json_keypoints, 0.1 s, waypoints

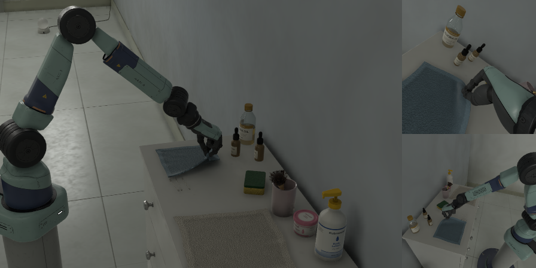R 395 454 839, -4 4 -100, 74 67 0, 0, tips 16 41 124, 25 44 124, 9 54 125, -10 43 56, -22 42 51. Camera 1217 -1029 1788, -44 77 -46, 86 50 1
{"arm": {"points": [399.6, 449.4, 958.4, 387.4, 447.3, 838.6, 402.2, 460.7, 838.5], "thumb": [16.3, 40.9, 124.2], "index": [24.6, 44.5, 123.6], "middle": [8.7, 53.9, 125.0], "ring": [-10.1, 42.8, 55.7], "little": [-21.9, 41.8, 50.9]}}

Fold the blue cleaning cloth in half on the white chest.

{"arm": {"points": [351.7, 502.6, 973.6, 365.8, 472.3, 857.9, 380.7, 485.6, 857.9], "thumb": [19.0, 68.5, 110.9], "index": [19.1, 34.0, 118.6], "middle": [5.5, 40.6, 118.1], "ring": [-10.3, 43.0, 55.3], "little": [-21.3, 41.2, 50.6]}}
